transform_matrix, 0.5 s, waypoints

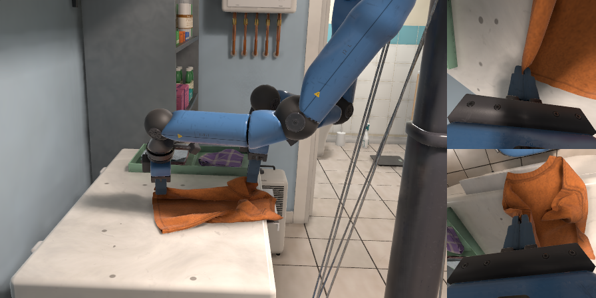R 348 -14 76, 10 -15 -98, -2 99 -15, 4. L 592 21 47, 8 -43 -90, -15 89 -44, 4. Base. Camera 394 1151 502, 3 -96 -29, -100 -4 2
right matrix: -0.995 -0.019 0.102 0.348 -0.034 0.988 -0.147 -0.014 -0.098 -0.150 -0.984 0.076; gripper: 0.004
left matrix: -0.985 -0.154 0.077 0.592 -0.172 0.885 -0.432 0.021 -0.002 -0.439 -0.899 0.047; gripper: 0.004
base: 0.000 0.000 0.000

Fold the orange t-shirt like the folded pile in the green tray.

right matrix: -0.993 0.092 0.079 0.345 0.069 0.964 -0.258 0.001 -0.100 -0.250 -0.963 0.051; gripper: 0.006
left matrix: -0.985 -0.125 0.120 0.591 -0.173 0.748 -0.640 0.029 -0.010 -0.651 -0.759 0.036; gripper: 0.000
